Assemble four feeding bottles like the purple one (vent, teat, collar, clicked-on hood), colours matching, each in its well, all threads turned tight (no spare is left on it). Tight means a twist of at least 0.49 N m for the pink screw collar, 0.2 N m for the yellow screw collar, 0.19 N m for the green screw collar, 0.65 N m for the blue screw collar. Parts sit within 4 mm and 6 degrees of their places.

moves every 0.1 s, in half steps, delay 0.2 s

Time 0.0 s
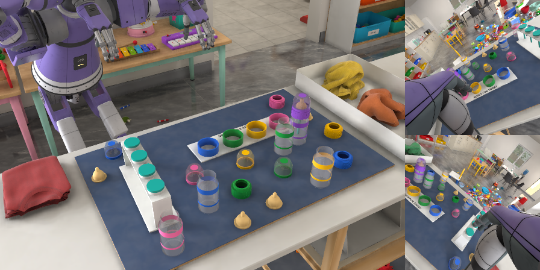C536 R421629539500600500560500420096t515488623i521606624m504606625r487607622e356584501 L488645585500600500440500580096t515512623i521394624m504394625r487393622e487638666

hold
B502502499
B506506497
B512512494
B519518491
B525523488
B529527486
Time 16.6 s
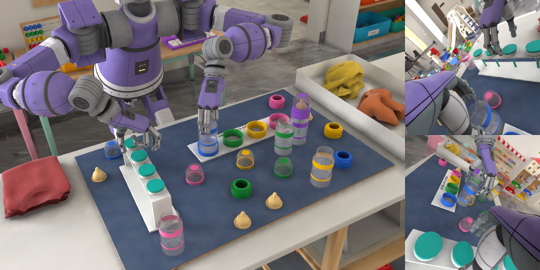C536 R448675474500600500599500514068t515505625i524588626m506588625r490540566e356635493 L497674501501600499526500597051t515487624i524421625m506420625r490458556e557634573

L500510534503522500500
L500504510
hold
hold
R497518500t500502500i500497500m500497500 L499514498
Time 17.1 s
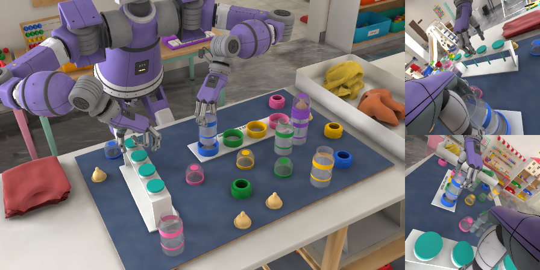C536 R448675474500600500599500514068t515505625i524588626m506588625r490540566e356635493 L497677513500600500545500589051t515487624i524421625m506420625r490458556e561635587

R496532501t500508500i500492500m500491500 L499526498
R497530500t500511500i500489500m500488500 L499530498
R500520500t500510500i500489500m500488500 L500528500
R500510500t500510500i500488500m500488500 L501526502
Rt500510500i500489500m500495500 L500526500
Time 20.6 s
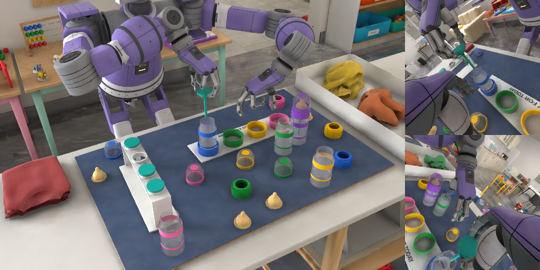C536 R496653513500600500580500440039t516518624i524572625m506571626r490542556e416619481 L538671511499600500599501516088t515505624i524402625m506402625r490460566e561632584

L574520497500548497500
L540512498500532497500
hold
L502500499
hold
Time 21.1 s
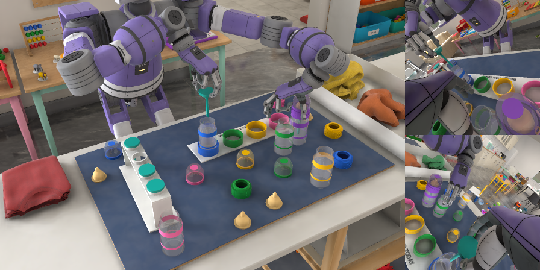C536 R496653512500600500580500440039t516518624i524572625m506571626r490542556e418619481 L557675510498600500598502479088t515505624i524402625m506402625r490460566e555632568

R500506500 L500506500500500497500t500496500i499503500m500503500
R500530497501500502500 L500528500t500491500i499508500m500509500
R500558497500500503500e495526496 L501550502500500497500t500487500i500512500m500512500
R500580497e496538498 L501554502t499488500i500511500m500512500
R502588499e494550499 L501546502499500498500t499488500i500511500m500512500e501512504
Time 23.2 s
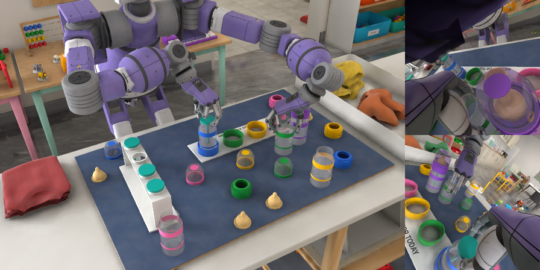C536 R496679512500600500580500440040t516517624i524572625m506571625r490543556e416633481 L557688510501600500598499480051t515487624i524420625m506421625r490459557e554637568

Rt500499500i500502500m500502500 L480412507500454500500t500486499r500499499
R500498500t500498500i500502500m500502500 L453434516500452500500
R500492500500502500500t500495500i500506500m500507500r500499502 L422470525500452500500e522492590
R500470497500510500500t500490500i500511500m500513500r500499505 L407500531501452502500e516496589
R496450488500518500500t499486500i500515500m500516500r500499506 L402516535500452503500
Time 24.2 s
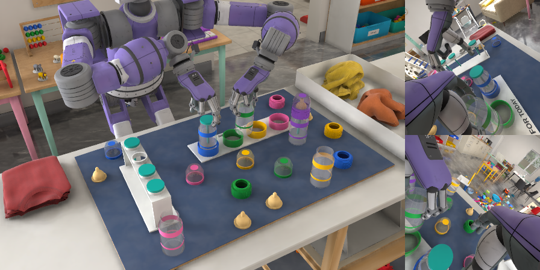C536 R493668499499600500565501424087t515495625i524598626m507597626r490540564e414628480 L524676522502600501578498562051t515487624i524420625m506421625r490457556e563632603

R474510384499530498500r500500501e462504498
R472510380499532498500e467502499
R472510383500532500500
R472510383498532501500
R474508386497532500500
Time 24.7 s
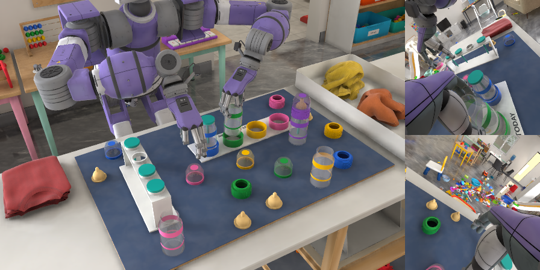C536 R485670466499600501539501408088t515495625i523599626m507598626r490540566e401628479 L518677524500600501567499574051t515487624i524420625m506421625r490457556e562632608

R473510385497532500500
R473510382499532498500e514496500
R475510381499532498500
R477508387498530501500
R479510407498530501500
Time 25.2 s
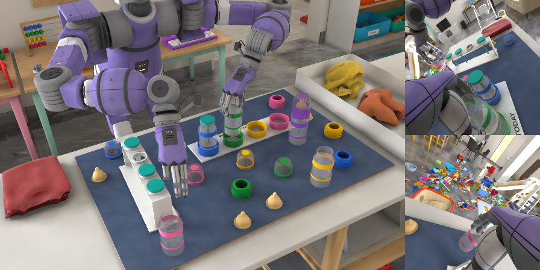C536 R477673434500600501510501400088t515495625i523599626m507598626r490540566e401629479 L518677524500600501567499574051t515487624i524420625m506421625r490457556e562632608

R485510430497530500500
R492508461497518500500
R501502487497506500500
hold
hold
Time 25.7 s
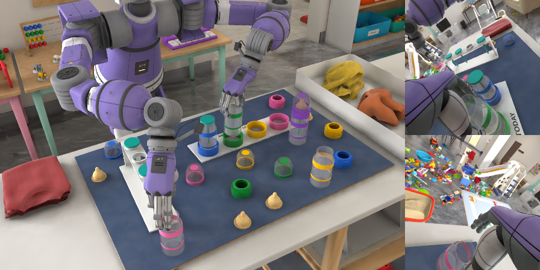C536 R472676415499600501487501401088t515495625i523599626m507598626r490540566e411629479 L518677524500600501567499574051t515487624i524420625m506421625r490457556e562632608

hold
R500500500
R499514498t500504500i500495500m500496500 L500508500
R500540497t500510500i500490500m500490500 L502520499499500498500
R500554497t500510500i500489500m500489500 L502526499
R499552498t500509499i500490499m500489499 L500528500498500501500
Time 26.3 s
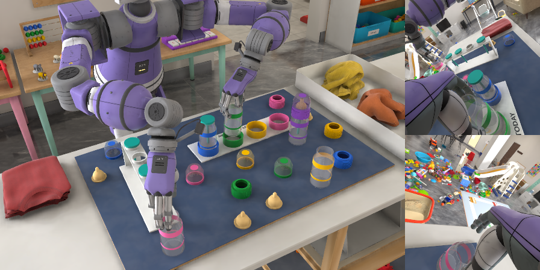C536 R473676415500600500487500401086t515496625i523597626m507597626r490540566e411630480 L518678524500600501567499574051t515487624i524420625m506421625r490457556e562632608

R500538500499500498500t500509500i500490500m500488500e498510501 L501526502
R501526502t500510500i500489500m500488500e500504500 L501526502
R500514500t500511500i500490500m500495500e503508500 L500524500
R500508500t500498500i500495500m500501500e498506501 L499518498
Rt500503500i500499500m500497499 L500512500
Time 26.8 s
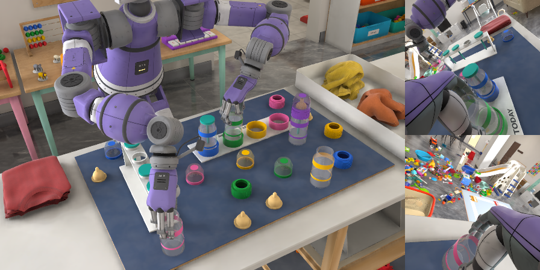C536 R473688415500600500487500401054t515511625i523580626m507579626r490540566e412634480 L518685524500600500567500574051t515487624i524420625m506421625r490457556e562634609

Rt501508499i500498499m500494498r500500497
Rt501514499i499496499m500492498
Rr500500497
Rt501514499i499493500m500491499r500500497
Rr500500497
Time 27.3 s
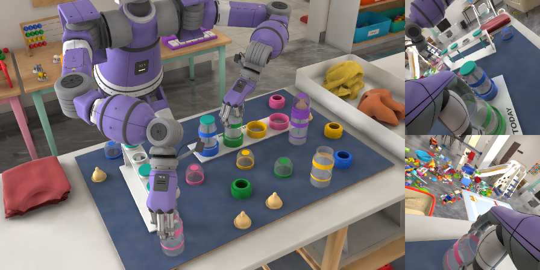C536 R473689415500600500487500401052t515511624i524578625m506578625r490540563e412635480 L518687524500600500567500574051t515487624i524420625m506421625r490457556e562635609

Rr500500497
hold
Rr500501497
R501486502500496500500 Lt499493500i500503500m500503500
R498456504500490500500 L500504500t501500500i500501500m500501500
R492422510500484500500t500514499r500501498 L500502500t500501500i500499500m500499500
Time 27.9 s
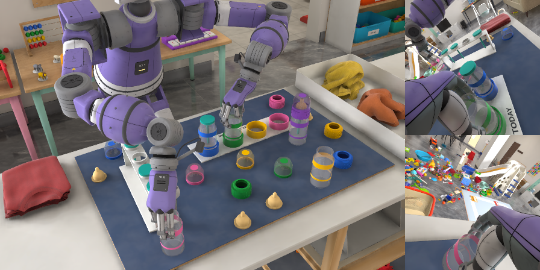C536 R473689415500600500487500401051t515511625i524577626m506578626r490540559e411635480 L518687524500600500567500574051t515487624i524420625m506421625r490457556e562635609

R489398522500478500500 Lt500501500i500498500m500498500
R483388534500476500500e445448495 L500500500t500502500i500497500m500497500
R477392543501476502500e443448499 L500498500t500503500i500497500m500497500
R470404558503478500500e436458503 L500486500500498500500t500508500i500492500m500492500r500501504
R461418574503478500500 L500466500500494500500t500509500i500491500m500490500r500501505
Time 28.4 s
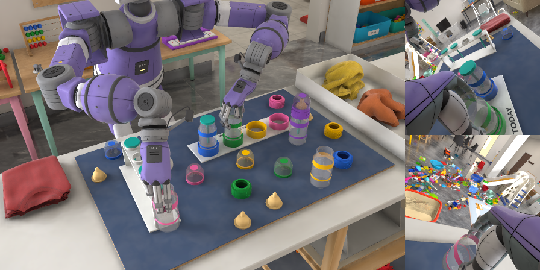C536 R470667420500600499503499400051t515511625i523577626m506578626r490542556e401626479 L518688524500600500567500574056t515489625i524417625m506418625r490457556e562635608

R455426585500476500500 L502444499499492498500r500501506
R452434592501476502500 L502426496500490500500r500501505
R458440583503476500500 L503414490500488500500r500501505
R467454565503476500500 L507416483502488499500
R477470543501482502500e465484513 L509422479500488500500e503472476
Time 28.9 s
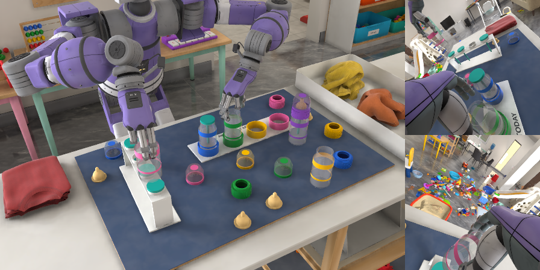C536 R460645440500600499525499403051t515511625i523577626m506578626r490542556e382618481 L518676523500600500563500578075t515498625i524408625m506408625r490459562e562632609

R489488520 L509438481501488502500
R498496504503498500500 L506458488500490500500
R502500499 L504482495
L502498499500498500500
hold
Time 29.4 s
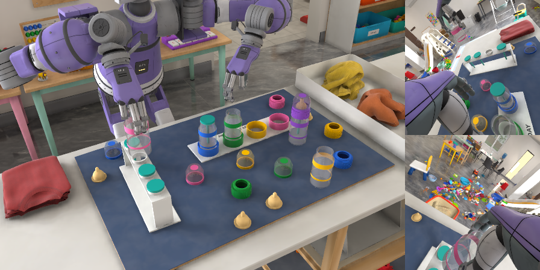C536 R455638450500600500537500407051t515511625i523577626m506578626r490542556e375615483 L520657519500600500554500584076t515499624i524408625m506408625r490459565e563626604

hold
hold
L500500500 B499500500
B491500500
B478500500
B470500500
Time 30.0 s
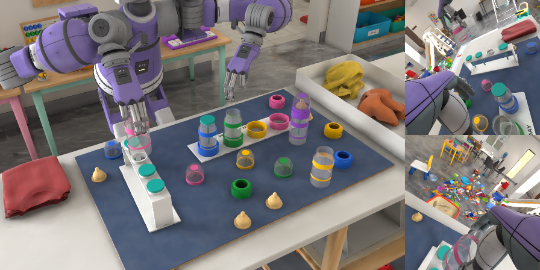C536 R455638450500600500537500407051t515511625i523577626m506578626r490542556e375615483 L520657519500600500553500585076t515499624i524408625m506408625r490459565e563626604

B474500500
hold
R506506491500500500500 B498505500
B502512500
B501520500
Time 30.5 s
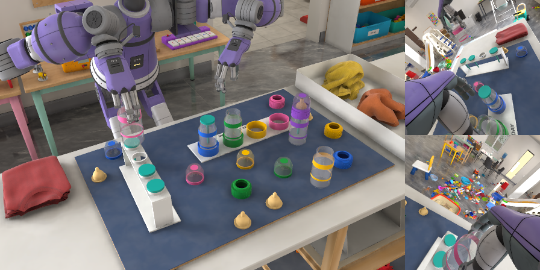C536 R449638461500600500537500407051t515511625i523577626m506578626r490542556e370615493 L514657530501600500553500585076t515499624i524408625m506408625r490459565e558626614

B499526500
R500498503t499514498i500495499r500501500 B497530500
B497531500
B498530500
B499527500
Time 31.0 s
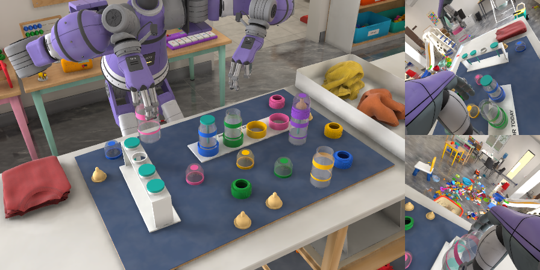C536 R461638466500600500537500407051t515511624i524577626m507578626r490543556e379615499 L526657535500600500553500585076t515499624i524408625m506408625r490459565e568626619

B499521500
B499514500
B499507500
hold
hold
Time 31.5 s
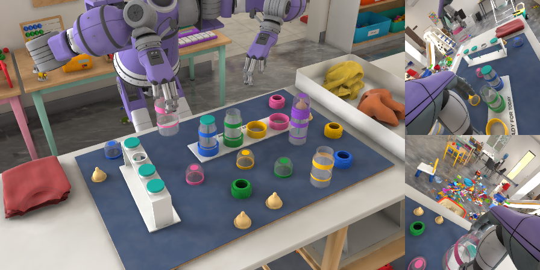C536 R471638472500600500537500407051t514511624i524577625m507578626r490543556e391615505 L536657541500600500553500585076t515499624i524408625m506408625r490459565e579626626

hold
Rt501514499i499495499m500492498
hold
hold
hold
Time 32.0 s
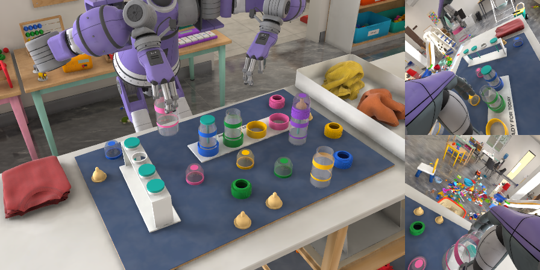C536 R471638472500600500537500407051t514511624i524577625m507578626r490543556e391615506 L536657541500600500553500585076t515499624i524408625m506408625r490459565e579626627

R519504516500492500500 L528500502500494500500t500496500i500504500m500504500
R541510534500482500500 L562500505500486500500i500503500m500502500
R566516556500476500500 L592500509500480500500t500499500i500503500
R584520571500474500500 L607500510500478500500t500498500i500502500m500501500
R595524580500470500500e568500486 L616500512500476500500t500493500i500505500m500504500r500500499
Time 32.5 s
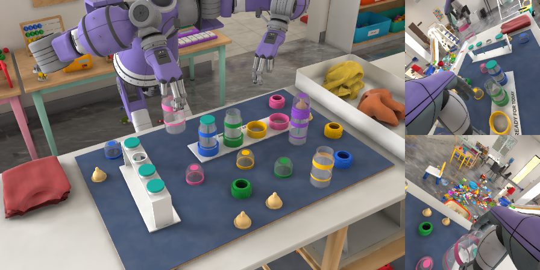C536 R477640477500600500545500411051t515511624i524577625m507578626r490543556e393616505 L545657542500600500547500588070t515496624i524411625m506410625r490459565e579626630

R594524578500470500500e574498490 L616500512500476500500t500498500i500502500m500501500r500500501
R591522578500472500500e576500493 L613500511500476500500t500501500i500499500
R592524579502472499500t502514499e581504497 L616500512499476498500m501499500
R592524579502472499500 L616500512500476497500
R591524578500472500500 L615500510502476499500
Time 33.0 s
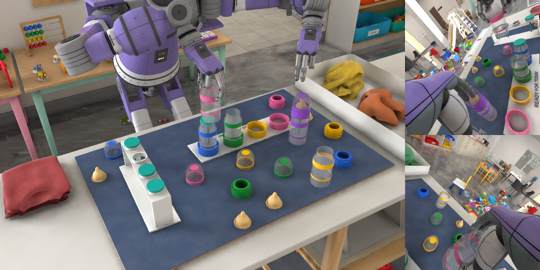C536 R502646499500600500568500426051t515511624i524577625m507578626r490543556e412616502 L577657545499600500526500597066t515494625i524413625m506411625r490459566e578626638

R591524578500472500500 L615500510500476500500
R594524578500472497500e589506518 L612500509499476498500
R590530576502472499500 L592500509500478497500
R589540577500470500500 L572498505500478497500e503492483
R584552571499472498500 L538498502499486498500e501492492
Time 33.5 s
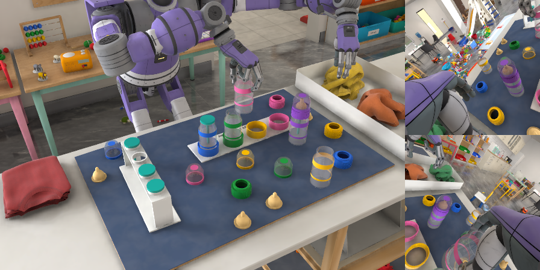C536 R528653520500600500585500447051t516511624i524577625m507578626r490543556e436618504 L608657548499600500504500600068t515495625i524412625m507411625r490459566e578626636

R580566568500472497500 L513500501
R578570565502472499500
R575570562500470500500
R562560554499470498500t499514498
R546546538500474497500e534520527
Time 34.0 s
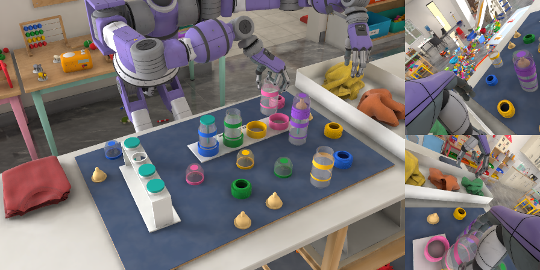C536 R551669539499600500596501472051t516511624i524577625m507578626r490543556e457627513 L615657548500600500496500600068t515495625i524412625m507411625r490459566e579625633

R525526519500484497500e518510515
hold
R499500498
hold
hold
